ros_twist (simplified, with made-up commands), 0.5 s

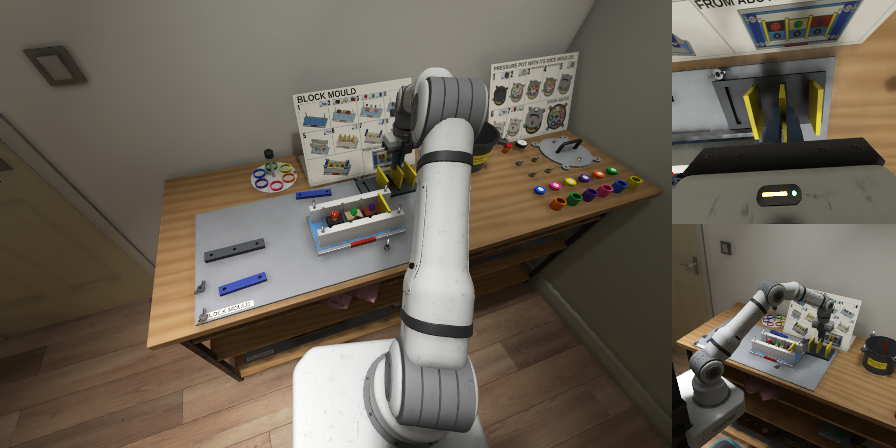R 709 -135 92, 0 0 -100, 21 -98 0, 7. Base. Camera 0 142 678, 63 -6 -77, -10 -99 0

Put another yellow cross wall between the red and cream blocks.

twist: {linear: {x: -0.093, y: 0.075, z: 0.170}, angular: {x: 0.00, y: 0.00, z: 0.00}}
gripper: {position: 0.000}
cmd_vel: {linear: {x: 0.000, y: 0.000}, angular: {z: 0.000}}
